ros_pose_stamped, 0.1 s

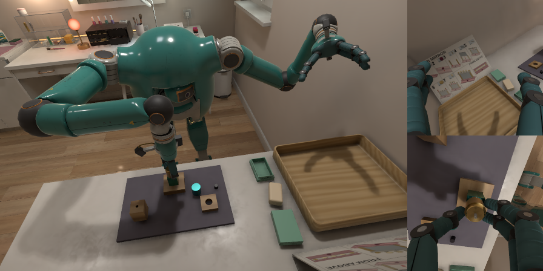R 453 -50 92, -3 -3 -100, -98 -20 4, 25, tips 0 -23 146, 12 21 146, -12 16 147. L 407 437 333, 88 -41 -22, -47 -79 -40, 126, tips 0 75 145, 12 -74 147, -12 -74 147. Base. Camera 880 5 604, -74 10 -67, 18 98 -6
right_pose: {position: {x: 0.4530, y: -0.0495, z: 0.0921}, orientation: {x: 0.775, y: -0.631, z: -0.004, w: 0.022}}
right_gripper: {position: 0.0245}
right_thumb: {thumb_x: 0.0000, thumb_y: -0.0227, thumb_z: 0.1455}
right_index: {index_x: 0.0115, index_y: 0.0214, index_z: 0.1465}
right_middle: {middle_x: -0.0115, middle_y: 0.0165, middle_z: 0.1467}
left_pose: {position: {x: 0.4073, y: 0.4374, z: 0.3335}, orientation: {x: 0.710, y: -0.326, z: 0.624, w: 0.004}}
left_gripper: {position: 0.1261}
left_thumb: {thumb_x: 0.0000, thumb_y: 0.0752, thumb_z: 0.1454}
left_index: {index_x: 0.0115, index_y: -0.0741, index_z: 0.1465}
left_middle: {middle_x: -0.0115, middle_y: -0.0741, middle_z: 0.1465}
base: {forward: 0.0000, left: 0.0000, turn_left: 0.000}

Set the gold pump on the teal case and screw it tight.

right_pose: {position: {x: 0.4537, y: -0.0514, z: 0.0911}, orientation: {x: 0.610, y: -0.792, z: -0.008, w: 0.021}}
right_gripper: {position: 0.0056}
right_thumb: {thumb_x: 0.0000, thumb_y: -0.0097, thumb_z: 0.1415}
right_index: {index_x: 0.0115, index_y: 0.0104, index_z: 0.1435}
right_middle: {middle_x: -0.0115, middle_y: 0.0094, middle_z: 0.1437}
left_pose: {position: {x: 0.4074, y: 0.4373, z: 0.3335}, orientation: {x: 0.710, y: -0.326, z: 0.624, w: 0.004}}
base: {forward: 0.0000, left: -0.0001, turn_left: 0.000}
